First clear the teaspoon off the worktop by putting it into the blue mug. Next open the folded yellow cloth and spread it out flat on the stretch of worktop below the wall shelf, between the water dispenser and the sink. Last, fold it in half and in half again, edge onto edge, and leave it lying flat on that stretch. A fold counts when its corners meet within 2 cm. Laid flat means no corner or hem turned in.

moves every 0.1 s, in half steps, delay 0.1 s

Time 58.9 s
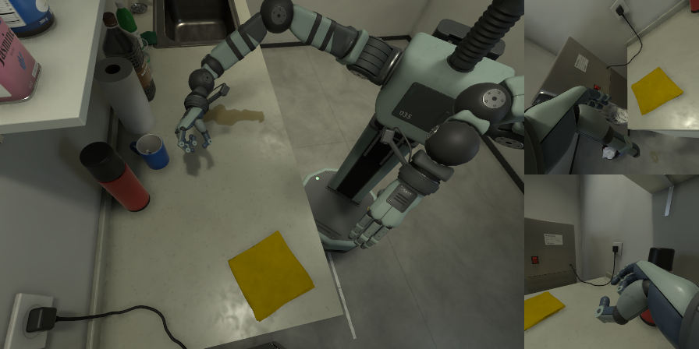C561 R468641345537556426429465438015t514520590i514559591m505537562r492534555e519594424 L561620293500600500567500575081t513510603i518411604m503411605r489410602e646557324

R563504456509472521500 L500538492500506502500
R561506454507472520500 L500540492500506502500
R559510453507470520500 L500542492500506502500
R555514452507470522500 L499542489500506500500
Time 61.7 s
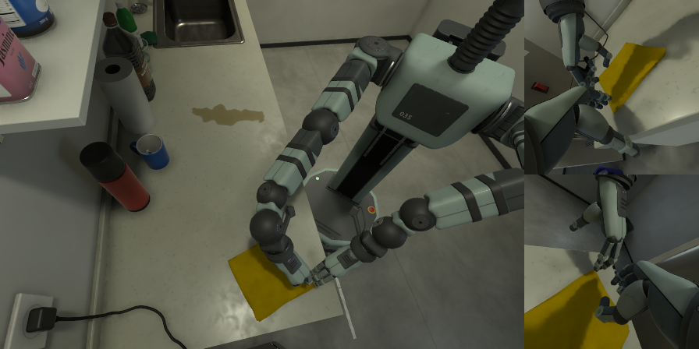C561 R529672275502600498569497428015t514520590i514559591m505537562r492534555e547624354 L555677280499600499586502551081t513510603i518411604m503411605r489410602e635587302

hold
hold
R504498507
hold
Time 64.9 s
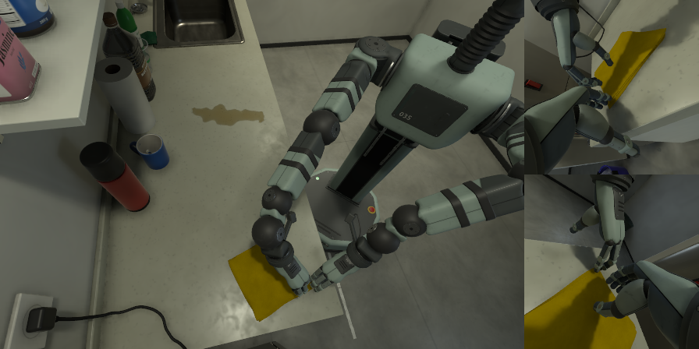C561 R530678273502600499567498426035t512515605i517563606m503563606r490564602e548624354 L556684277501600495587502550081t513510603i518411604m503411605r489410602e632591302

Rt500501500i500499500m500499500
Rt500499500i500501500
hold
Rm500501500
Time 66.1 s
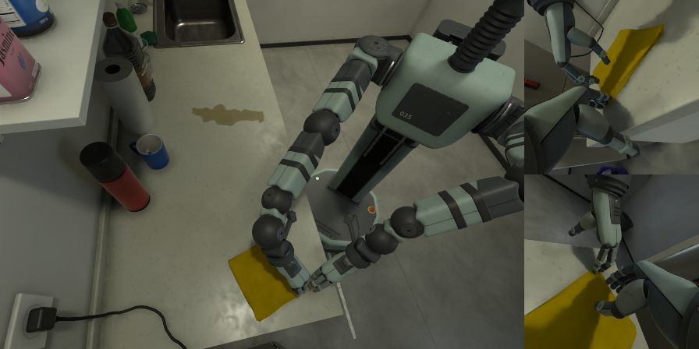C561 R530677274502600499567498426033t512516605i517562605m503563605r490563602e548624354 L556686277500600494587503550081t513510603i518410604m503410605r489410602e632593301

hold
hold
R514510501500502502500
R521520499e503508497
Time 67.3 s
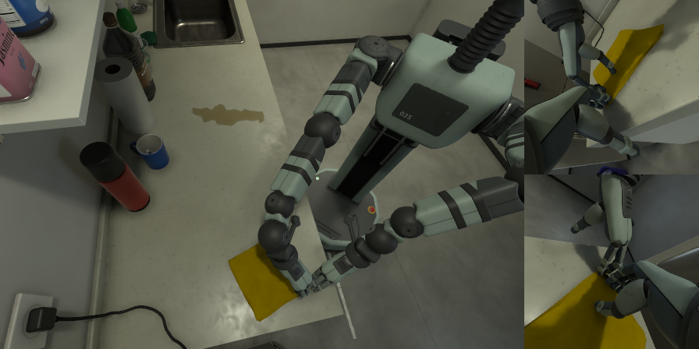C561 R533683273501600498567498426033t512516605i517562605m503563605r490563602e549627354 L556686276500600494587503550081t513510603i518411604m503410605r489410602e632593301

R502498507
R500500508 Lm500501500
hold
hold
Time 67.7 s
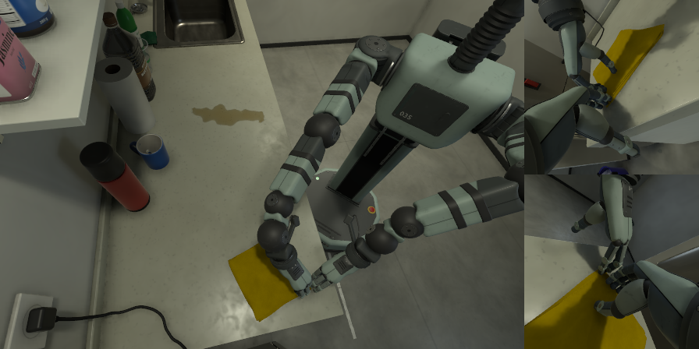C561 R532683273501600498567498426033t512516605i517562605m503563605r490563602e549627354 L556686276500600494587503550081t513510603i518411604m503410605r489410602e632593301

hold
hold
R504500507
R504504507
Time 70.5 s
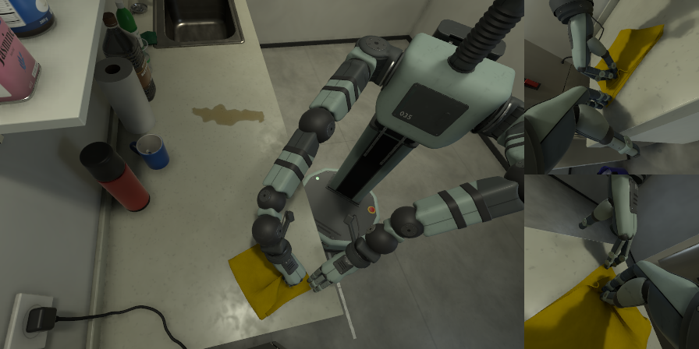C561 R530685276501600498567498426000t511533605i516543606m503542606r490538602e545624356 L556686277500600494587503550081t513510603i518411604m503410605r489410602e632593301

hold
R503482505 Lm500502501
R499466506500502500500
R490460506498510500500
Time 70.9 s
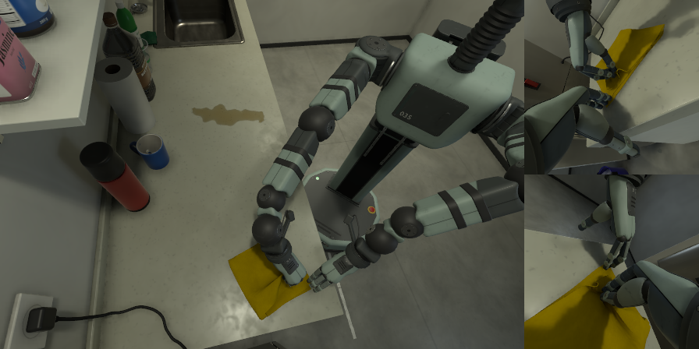C561 R530684276501600499567498426000t511533605i515543606m503542606r490538602e544623356 L556686276500600494587503550081t513510603i518411604m503410605r489410602e632593301

R486466507497518497500
R482470506497522495500
R484478506497520497500
R491486504499512498500
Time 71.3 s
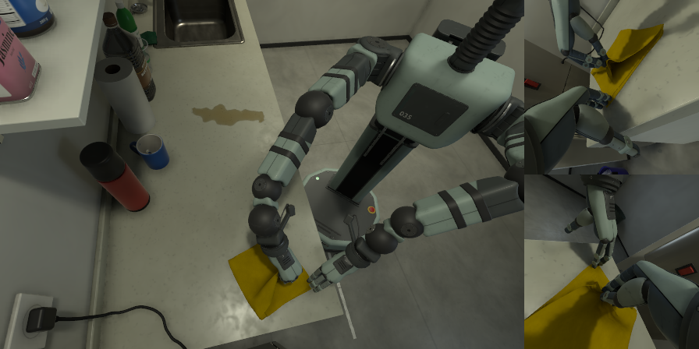C561 R526676277503600496556495418000t511533605i515543606m503542606r490538602e541613359 L556686277500600494587503550081t513510603i518411604m503410606r489410602e632593301

hold
R501498502500502500500
hold
hold
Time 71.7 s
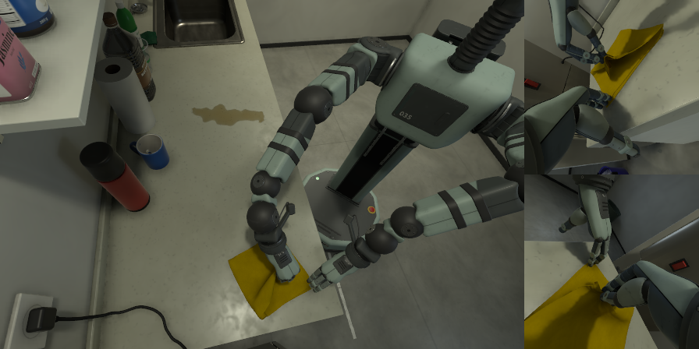C561 R525675277503600496553494415000t511533605i515543606m503542606r490538602e540611360 L556686276500600494587503550081t513510603i518411604m503410606r489410602e632593301

hold
Lm500501500
R504500501
R502500499
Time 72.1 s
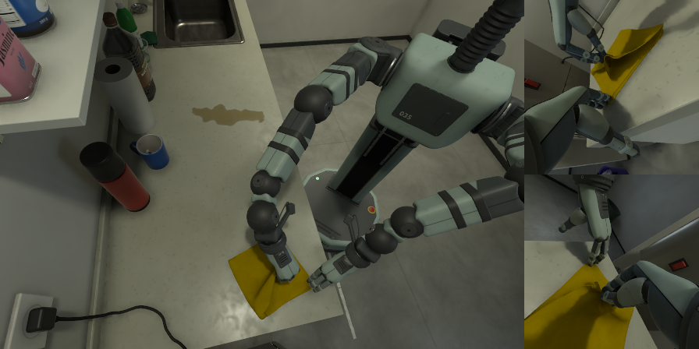C561 R525675277503600496553494415000t511533605i515543606m503542606r490538602e540610360 L556686277500600494587503550081t513510603i518411604m503410605r489410602e632593301

hold
Lm501501500
hold
hold
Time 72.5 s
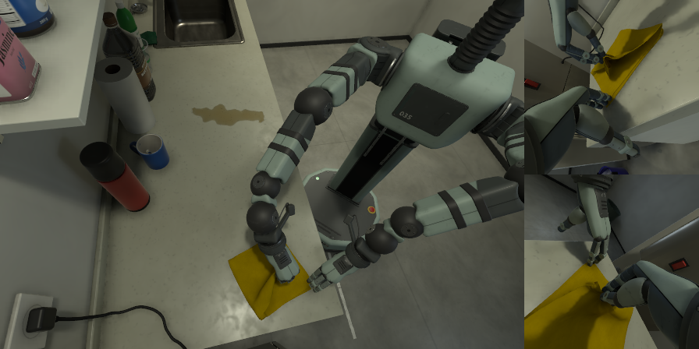C561 R525675277503600496553495415000t511533605i515543606m503542606r490538602e540611360 L556686276500600494587503550081t513510603i518411604m503410605r489410602e632593301

R493492504500510502500
R483484504500522502500 Li500501500
R475474500500530500500
R473466493500534500500
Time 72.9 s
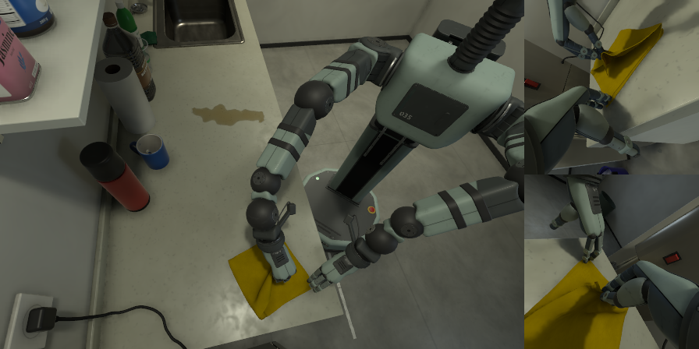C561 R522673277502600495544495410000t511533605i515543606m503542606r490538602e539607361 L556686276500600494587503550081t513510603i518411604m504410605r489410602e632593301

R472456481500536502500 Lm500501501
R476452473500538502500 Li500499499
R474452473500538500500
R471452474500538500500
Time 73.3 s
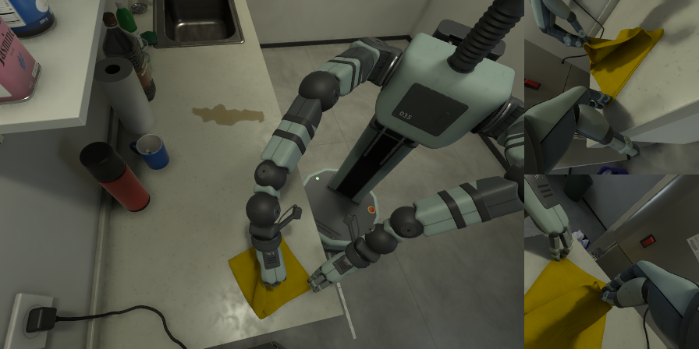C561 R516665273501600495521494402000t511533605i515543606m503542606r490538602e541601361 L555686276500600494587503550081t513510603i517412605m504411605r489410602e632593301

R468460480498536501500
R467466485495536503500 Li501498499m499501500
R465474493493536502500 Li501497498
R464478497491536502500 Li501497498
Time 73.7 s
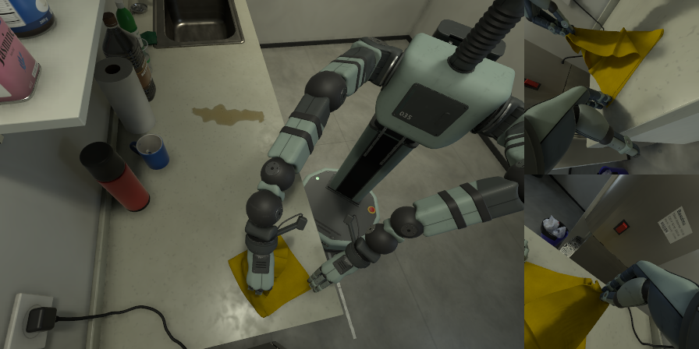C561 R507656268498600492491492401000t511533605i515543606m503541606r490538602e544599359 L556686276500600494587503550081t513510603i518412605m503411605r489410602e632593301

R461482498491536504500 Li501496498
R461484498491536504500 Li501496498
R461486500491536504500 Li501496498
R461486500491536504500 Li500496498m500501500
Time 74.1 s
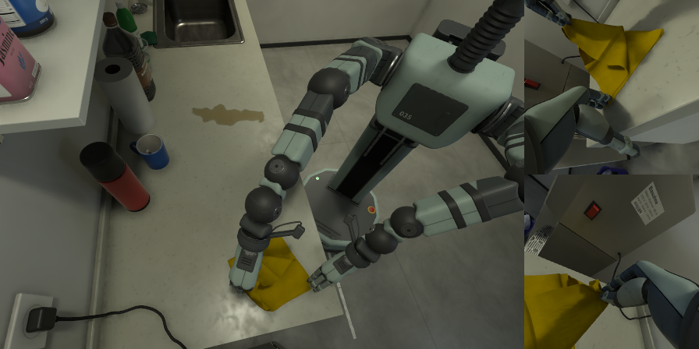C561 R498652267494599486465485408000t511533605i515543606m503541606r490538602e545597359 L556686277500600494587503550081t513510603i518411604m503410605r489410602e632593301

R465488499491532504500 Li500496497
R471490501493524502500 Li500496497
R485494502496514501500 Li501496497
hold
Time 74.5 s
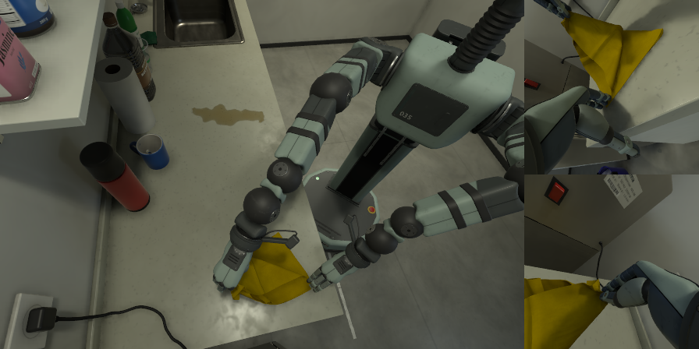C561 R490650267489598483447479418000t511533605i515543606m503541606r490538602e546599357 L556686277500600494587503550081t513510603i518410604m503410605r489410602e632593301

Li501496498m501501501
hold
hold
hold
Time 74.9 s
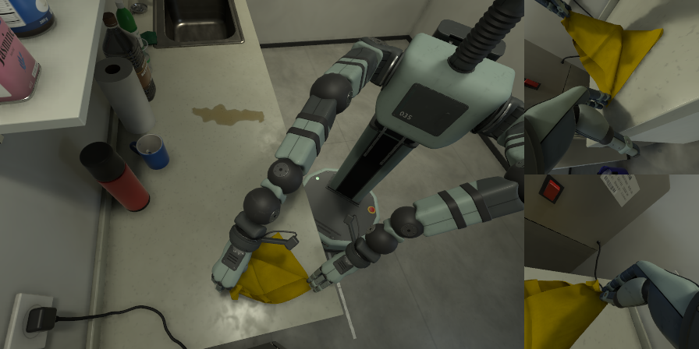C561 R490650267488598482446479419000t511533605i515543606m503541606r490538602e546599357 L556686277500600494587503550081t513510603i518409603m503410605r489410602e632593301

Li500497498
L502496500500500500500t500498500i500501500m500503500r500502500
L502482500502500499500t500495501i500506501m500506500r500506500
L500468502502498499500t500492501i500510502m500509500r500509500
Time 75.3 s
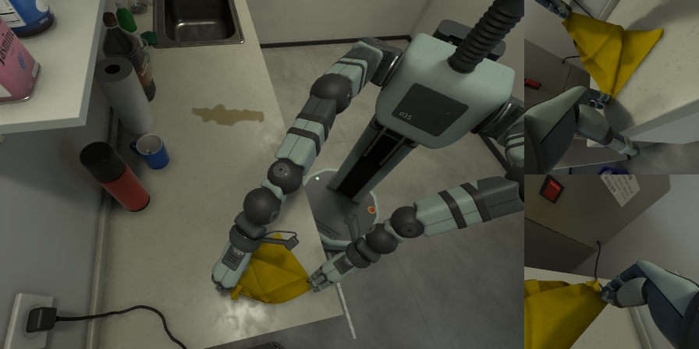C561 R490650267488598482446479419000t511533605i515543606m503541606r490538602e547599357 L556685276500600494587503550081t513509604i518411604m504412605r489411602e632593301

L496466501500492500500t500490501i500510500m500510500r500510500
L489474501500486500500t500489500i500507499m500511500r500510500
L484484500501478502500t500489500i500504498m500511500r500510500
L480492497501472502500t500495500i500504499m500505500r500505500
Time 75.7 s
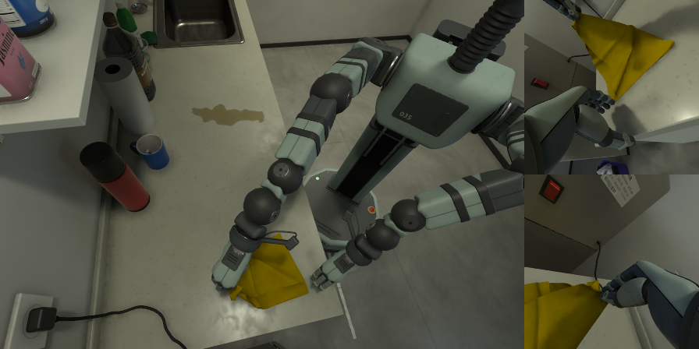C561 R490650267488598482446479419000t511533605i515543606m503541606r490538602e546599357 L554680276501600495583502556060t513497605i518425606m504425605r490424602e631590303

L479496495500468502500t500496500i500504500m500505500r500505500
L476498496500466502500t500496500i500505500r500504500
L476498496500466502500t500497500i500502500m500501500
L478498497499468504500t500487499i500507500m500504500
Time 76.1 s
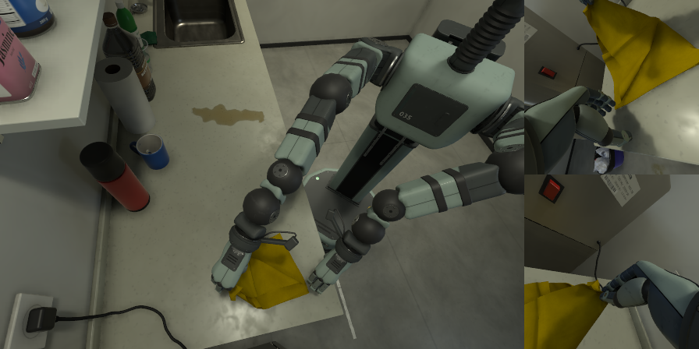C561 R490650267488598482446479419000t511533605i515543606m503541606r490538602e546599357 L548679275500600496567503575048t513491605i518429605m504431605r490431602e625593308

L478498497499468504500t500499500i500501500m499500500
L479498495501468502500t500492499i500506499m500504499
L483498496501472502500t500505500i500499500m500499500
L488498497500478502500
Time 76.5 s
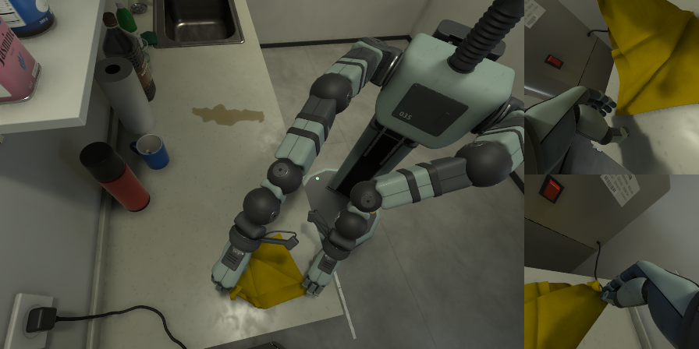C561 R490650267488598482446479419000t511533605i515543606m503541606r490538602e546599357 L543679274499600496547504588038t513484604i518434605m503433605r490431602e617600315

L496498501m500499500
L501498502
hold
hold
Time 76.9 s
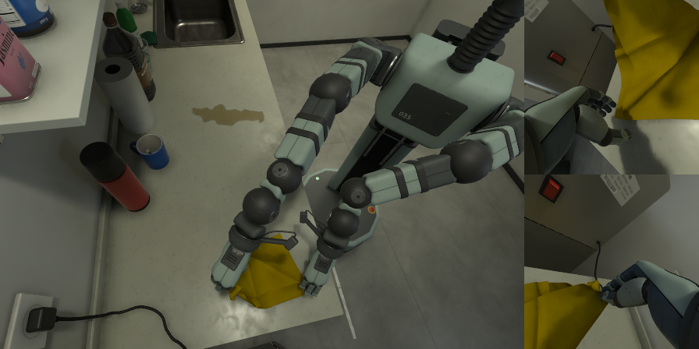C561 R490650267488598482446479419000t511533605i515543606m503541606r490538602e546599357 L541679274499600496541504591044t513489604i518432605m504432605r490431602e613605319

hold
L504498501
hold
hold
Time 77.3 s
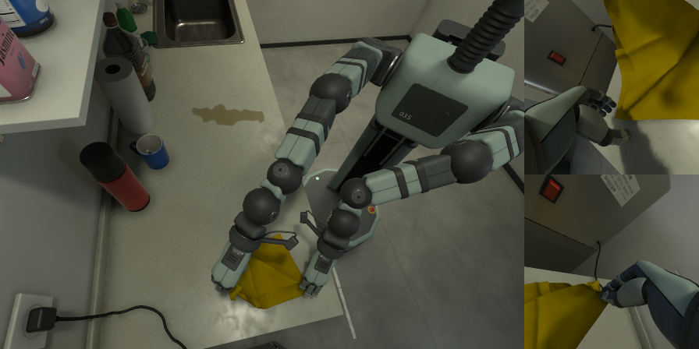C561 R490650267488598482446479419000t511533605i515543606m503541606r490538602e547599357 L541679274499600496541504591044t513489604i518432605m504432605r490431602e613605319

L506498501
hold
L506498500
hold
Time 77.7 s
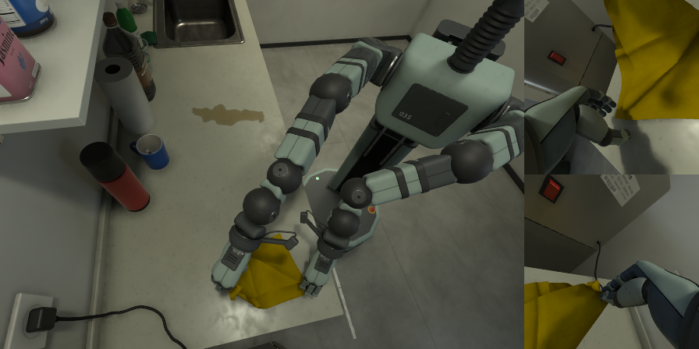C561 R490650267488598482446479419000t511533605i515543606m503541606r490538602e546599357 L542679274499600496541504591044t513489604i518432605m504432605r490431602e613604319

hold
L493496494500506502500
L483496487498512501500
L485508488498510501500e493540502
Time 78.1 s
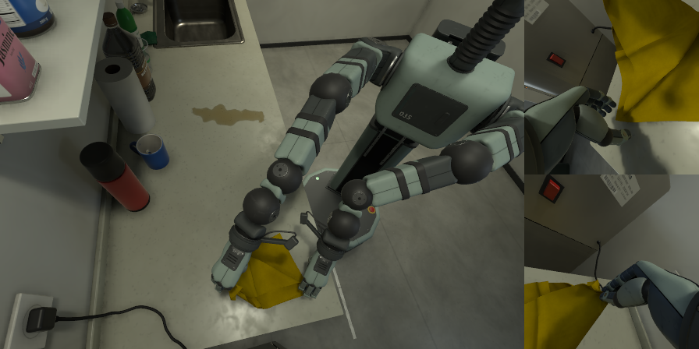C561 R490650267488598482446479419000t511533605i515543606m503541606r490538602e546599357 L541679274498600496542504591045t513489604i518432605m504432605r490431602e613605319

L495520495e494546500
L502528499e496546499
L506528501e496540499
L506516501
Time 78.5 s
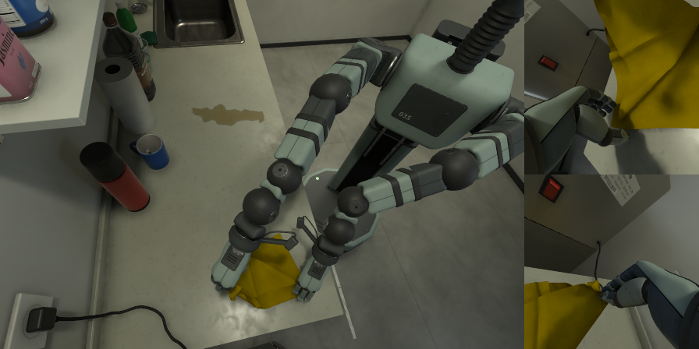C561 R490650267488598482446479419000t511533605i515543606m503541606r490538602e547599357 L538683272498600495546505589045t513489604i518432605m504432605r490431602e613612319

L506504501
hold
hold
L506498501500502500500t500498500i500502500m500501500r500502500
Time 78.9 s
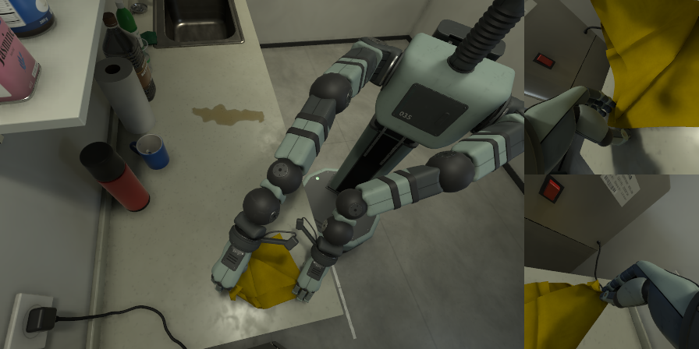C561 R490650267488598482446479419000t511533605i515543606m503541606r490538602e546599357 L538685272498600495546505589045t513489604i518432605m504432605r490431602e612615319

Lt500495500i500505500m500505500r500505500
Lt500495500i500505500r500505500
Lt500495500i500505500m500504500r500505500
Lt500496500i500505500m500504500r500505500
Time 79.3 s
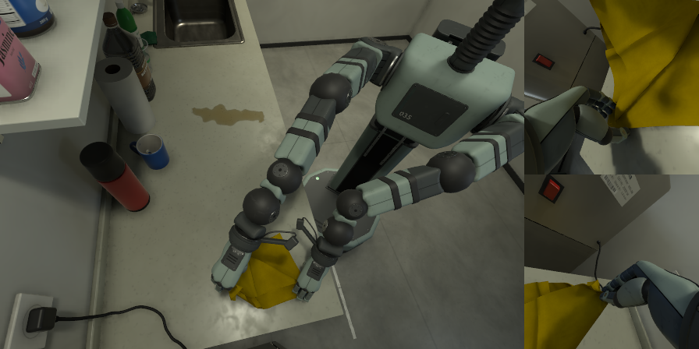C561 R490650267488598482446479419000t511533605i515543606m503541606r490538602e546599357 L538685272498600495547505588036t513485604i518437605m504437605r490436602e613615318

Lt500496500i500505500m500504500r500505500
Lt500496500i500505500m500504500r500505500
Lt500496500i500505500m500504500r500505500
Lt500496500i500505500m500504500r500505500
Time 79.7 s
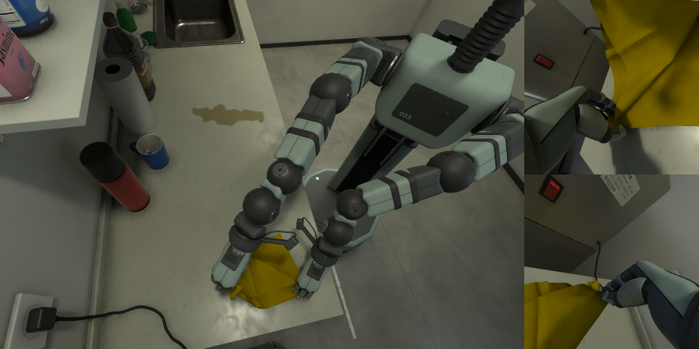C561 R490650267488598482446479419000t511533605i515543606m503541606r490538602e546599357 L538685272498600495547505588027t513481604i518442605m504441605r490441602e613615318

Lt500496500i500505500m500504500r500505500
Lt500496500i500505500m500504500r500505500
Lt500496500i500506500m500504500r500505500
Lt500496500i500506500m500504500r500505500
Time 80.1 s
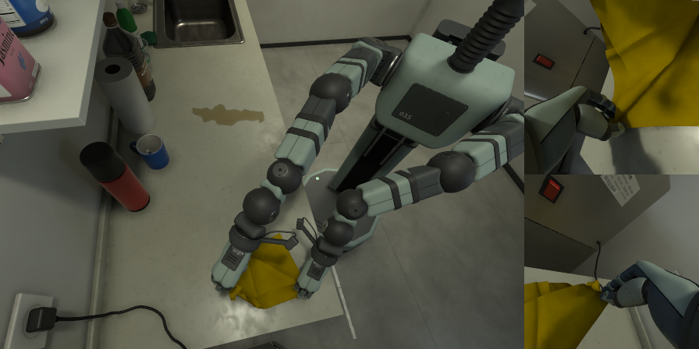C561 R490650267488598482446479419000t511533605i515543606m503541606r490538602e546599357 L538685272498600495547505588016t513476604i518449606m504446605r490448602e613615318

Lt500496500i500506500m500504500r500505500
Lt499495500i500506500m500504500r500505500
Lt499495500i500506499m500505500r500505500
Lt500495500i500507498m500505500r500506500
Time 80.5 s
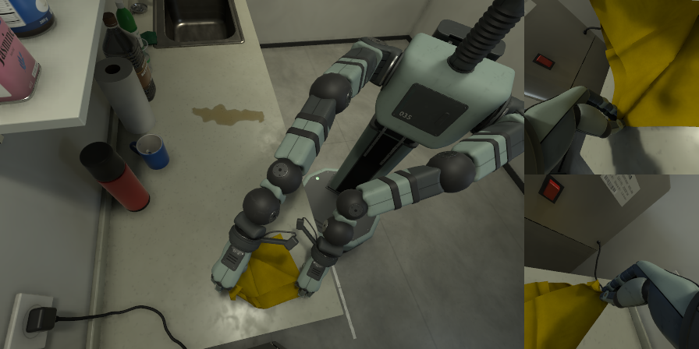C561 R490650267488598482446479419000t511533605i515543606m503541606r490538602e546599357 L538685272498600495547505588005t513471605i518456606m504451605r490455602e613615318

Lt500495500m500505500r500506500
Lt500494500m500505500r500505500
Lt500493500m500505500
Lt500492499m500505500
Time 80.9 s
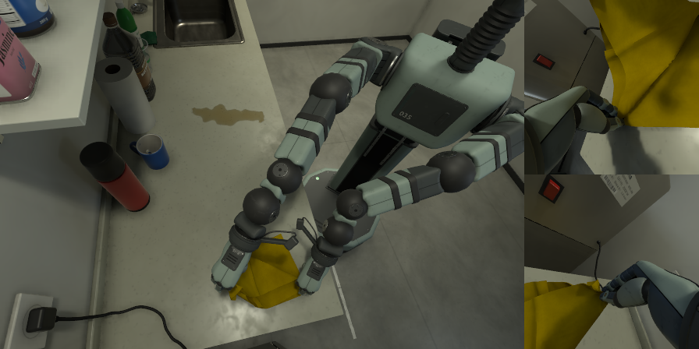C561 R490650267488598482446479419000t511533605i515543606m503541606r490538602e546599357 L538685272498600495547505588000t512468606i518458605m504456606r489461603e613615318

Lt501494498i499501499m500501499
Lt501488496i499505498m500503498
Lt502483494i499508497m500504497
Lt502481493i499510496m500505497
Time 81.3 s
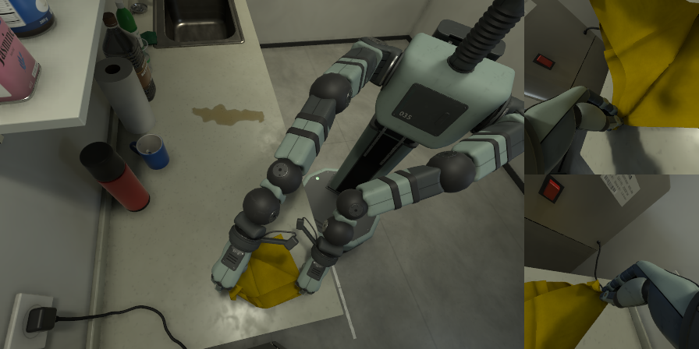C561 R490650267488598482446479419000t511533605i515543606m503541606r490538602e546599357 L538685272498600495547505588000t512466605i518457605m503457606r490462603e613615318

hold
hold
Lm501505498
L506488501
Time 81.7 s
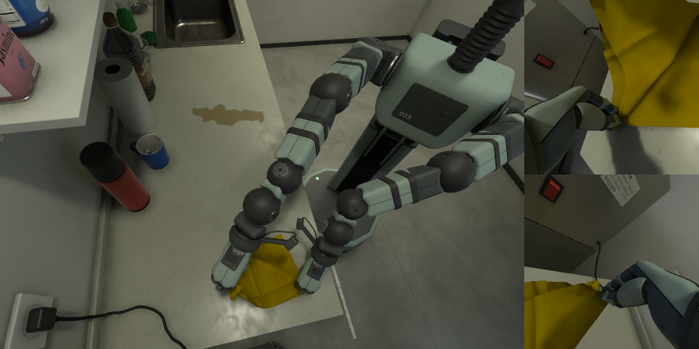C561 R490650267488598482446479419000t511533605i515543606m503541606r490538602e546599357 L538685272498600495547505588000t512465605i519458606m503458605r490462603e613615318

L506470501
L506454501
L505452503
L505460503
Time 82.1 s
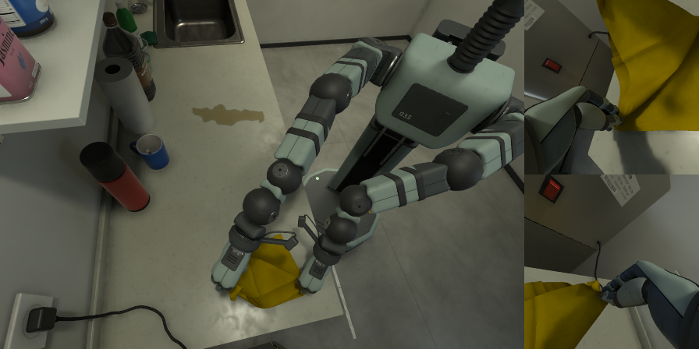C561 R490650267488598482446479419000t511533605i515543606m503541606r490538602e546599357 L538678271498600495547505588000t512465605i519457606m503458605r490462603e613611318

hold
L506492501
hold
hold
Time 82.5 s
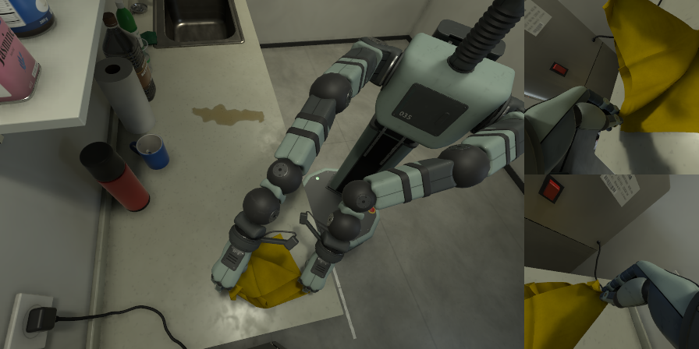C561 R490650267488598482446479419000t511533605i515543606m503541606r490538602e546599357 L538675272498600495547505588000t513464605i519457606m503458605r490462603e614607318

hold
hold
hold
hold
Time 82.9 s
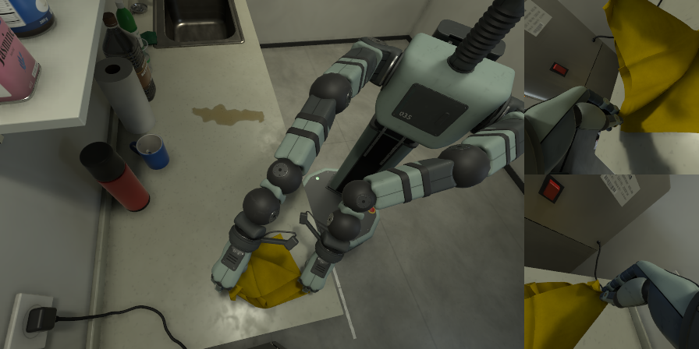C561 R490650267488598482446479419000t511533605i515543606m503541606r490538602e546599357 L538675272498600495547505588000t513464605i519457606m503458605r490462603e614607318

hold
hold
hold
hold
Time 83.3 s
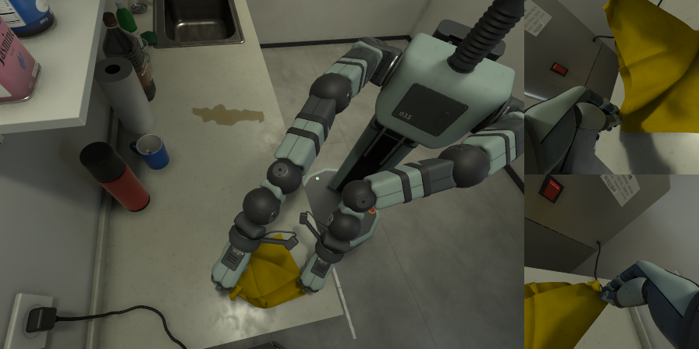C561 R490650267488598482446479419000t511533605i515543606m503541606r490538602e546599357 L538675272498600495547505588000t513464605i519457606m503458605r490462603e614607318

hold
hold
hold
hold
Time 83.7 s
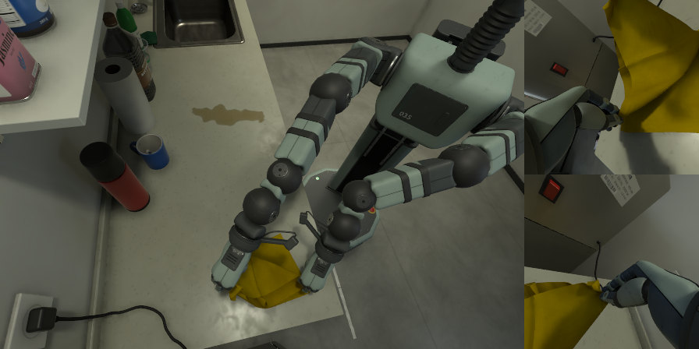C561 R490650267488598482446479419000t511533605i515543606m503541606r490538602e546599357 L538675272498600495547505588000t513464605i519457606m503458606r490462603e614607318

hold
hold
hold
hold
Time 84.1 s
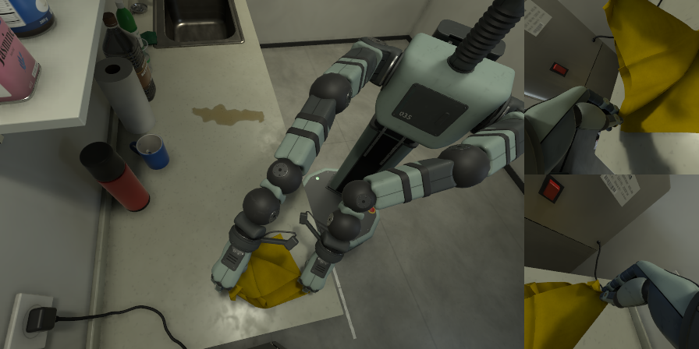C561 R490650267488598482446479419000t511533605i515543606m503541606r490538602e546599357 L538675272498600495547505588000t513464605i519457606m503458606r490462603e614607318

hold
hold
hold
hold
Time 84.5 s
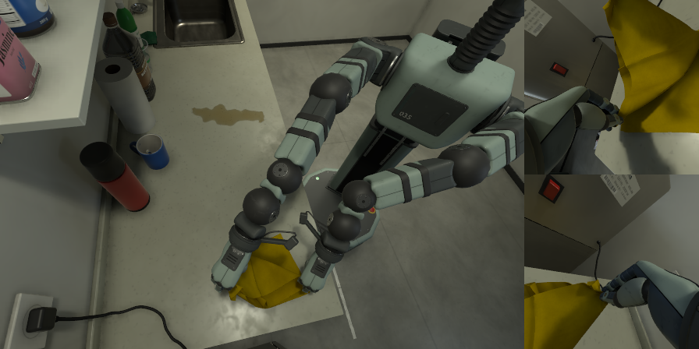C561 R490650267488598482446479419000t511533605i515543606m503541606r490538602e546599357 L538675272498600495547505588000t513464605i519456606m503458605r490462603e614607318

hold
hold
hold
hold
